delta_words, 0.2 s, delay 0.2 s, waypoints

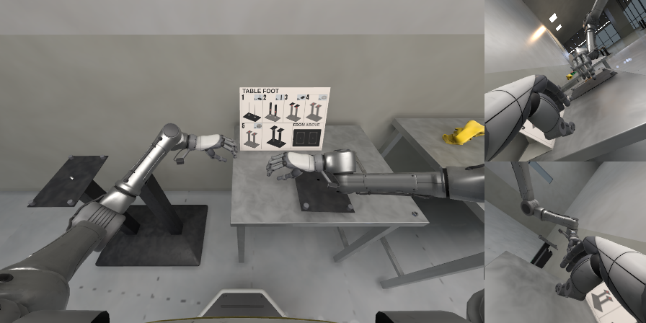R 126 548 420, -56 82 11, -81 -57 15, 33, tips 15 26 134, 25 75 135, 7 76 136, -11 76 132. L -56 549 516, 57 82 7, -81 57 -10, 34, tips 14 -26 134, 25 -75 135, 7 -75 135, -12 -76 131. Base. Head 0 48. Camera 1403, 0 75 67, 100 0 0

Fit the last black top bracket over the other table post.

R right 0 open 1t500500500i500499500m500500500r500500500 L near 1 tipaway 0 open 1t500500500i500501501m500500500r500500501 B498390500 E499500
